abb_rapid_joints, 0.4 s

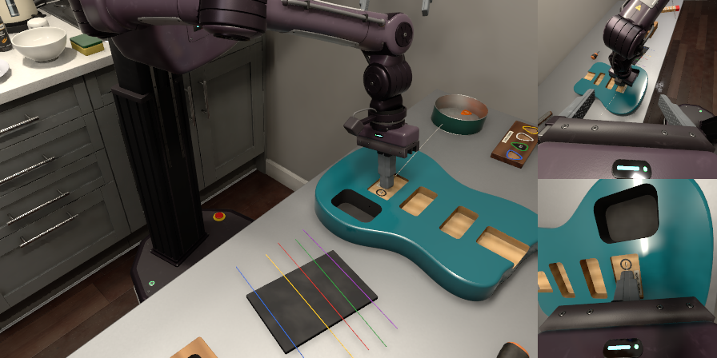R joints 102 4 -117 72 -71 4 85, 585 -43 55, 21 -14 -97, -93 28 -24, 0. L joints 74 69 -46 115 -67 28 -120, 483 145 318, 25 -76 -60, -97 -14 -22, 110. Torso joints 720. Camera 746 -728 622, -41 64 -64, 84 54 -1
T_ROB_R: MoveAbsJ [101.7,4.4,-117.1,71.6,-71.0,4.4,84.7], vmax, fine, tool0;
T_ROB_R: g_MoveTo 0.0;
T_ROB_L: MoveAbsJ [74.4,69.3,-46.1,114.7,-67.1,28.2,-119.8], vmax, fine, tool0;
T_ROB_L: g_MoveTo 110.0;
Set_torso [719.6];

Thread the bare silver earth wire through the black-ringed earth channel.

T_ROB_R: MoveAbsJ [101.5,2.3,-117.1,69.6,-71.5,4.8,84.2], vmax, fine, tool0;
T_ROB_R: g_MoveTo 8.0;
T_ROB_L: MoveAbsJ [74.4,69.3,-46.1,114.7,-67.1,28.2,-119.9], vmax, fine, tool0;
